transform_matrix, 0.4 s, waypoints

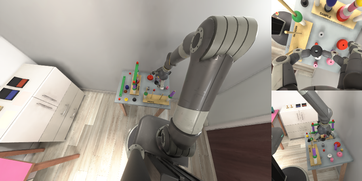R 513 136 160, -9 19 -98, 89 45 0, 33, tips 0 -30 158, 30 106 171, 0 26 160, -30 105 171. Camera 2 177 870, 46 15 -88, 31 -95 0
matrix: -0.441 0.893 -0.091 0.513 0.873 0.450 0.188 0.136 0.209 0.003 -0.978 0.160; gripper: 0.033; thumb: 0.000 -0.030 0.158; index: 0.030 0.106 0.171; middle: 0.000 0.026 0.160; ring: -0.030 0.105 0.171

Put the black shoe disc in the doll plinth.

matrix: -0.778 0.607 -0.159 0.455 0.594 0.794 0.124 0.131 0.201 0.002 -0.980 0.197; gripper: 0.018; thumb: 0.000 -0.027 0.157; index: 0.030 0.105 0.171; middle: 0.000 0.023 0.158
